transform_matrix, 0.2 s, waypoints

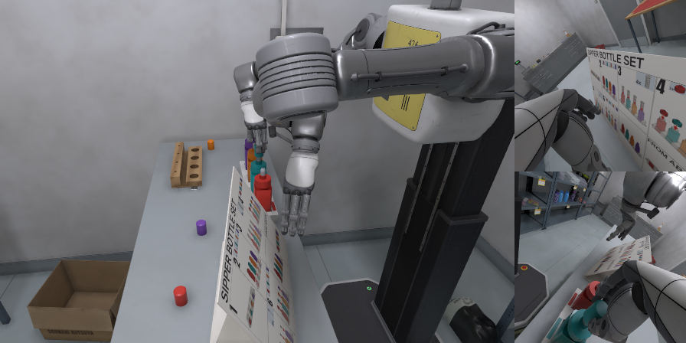R 436 -211 214, -4 1 -100, 0 100 1, 22, tips 15 29 134, 25 66 136, 7 68 135, -11 47 60. L 414 139 209, 0 0 -100, -35 -94 0, 104, tips 9 10 133, 25 -112 135, 6 -113 135, -11 -113 131. Base. Camera 594 745 696, -13 -85 -51, -99 15 1
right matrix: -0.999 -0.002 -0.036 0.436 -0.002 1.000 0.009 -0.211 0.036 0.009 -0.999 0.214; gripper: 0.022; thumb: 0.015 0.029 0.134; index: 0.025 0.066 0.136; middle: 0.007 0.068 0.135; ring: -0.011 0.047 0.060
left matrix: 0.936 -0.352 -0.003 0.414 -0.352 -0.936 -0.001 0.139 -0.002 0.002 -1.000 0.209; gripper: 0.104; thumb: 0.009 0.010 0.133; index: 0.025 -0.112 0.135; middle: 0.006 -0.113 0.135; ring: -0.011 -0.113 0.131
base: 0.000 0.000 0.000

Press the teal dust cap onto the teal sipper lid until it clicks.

right matrix: -0.999 -0.002 -0.034 0.436 -0.002 1.000 0.009 -0.212 0.034 0.009 -0.999 0.202; gripper: 0.008; thumb: 0.016 0.060 0.123; index: 0.023 0.049 0.129; middle: 0.006 0.055 0.130
left matrix: 0.936 -0.352 -0.003 0.414 -0.352 -0.936 -0.002 0.139 -0.002 0.003 -1.000 0.208
